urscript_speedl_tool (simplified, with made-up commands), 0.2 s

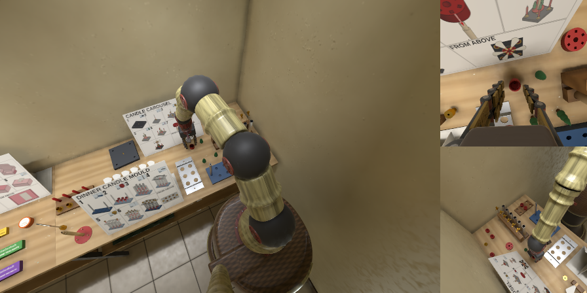R -187 990 590, 0 100 1, 96 0 27, 46. Base. Camera 1853, 0 87 50, 100 0 0

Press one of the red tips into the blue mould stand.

speedl(in_tool([0.001, 0.012, 0.069, 0.00, 0.00, 0.00]), a=5)
rq_move(178)
set_base([0.000, 0.000, 0.00])
